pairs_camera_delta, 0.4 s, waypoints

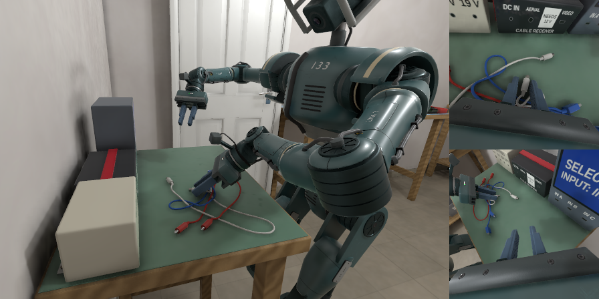R -139 -99 871, -18 89 -42, -98 -12 17, 24. L -71 104 660, -77 59 25, 4 -35 94, 24. Base. Camera 1238, 5 -94 -33

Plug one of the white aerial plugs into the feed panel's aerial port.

R: position x=-1 y=+0 z=+0 rotation rx=+0.0 ry=+0.0 rz=-0.1 | L: position x=+0 y=+0 z=-1 rotation rx=+0.3 ry=+0.3 rz=-0.9 grip=-24 | base forward=+0 left=+0 turn_left=+0.0
